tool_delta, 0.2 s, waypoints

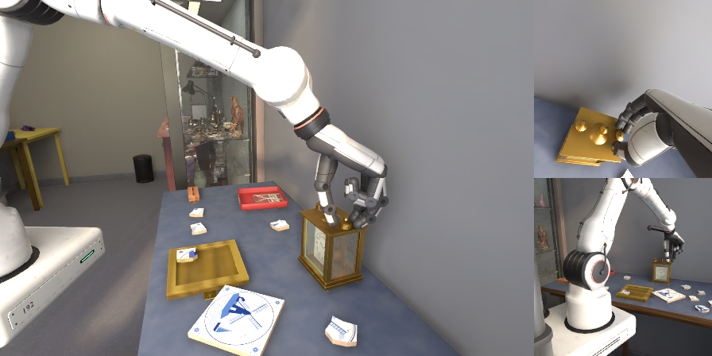R 156 241 509, -1 100 -1, 100 1 5, 26, tips 22 43 177, 34 90 178, 9 90 179, -14 58 86, -31 57 78. Base. Camera 398, 0 30 96, 100 1 0

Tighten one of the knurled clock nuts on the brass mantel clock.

R500501500500502435501t500500500i501500500m500499499r500499507l501499506 B499500500
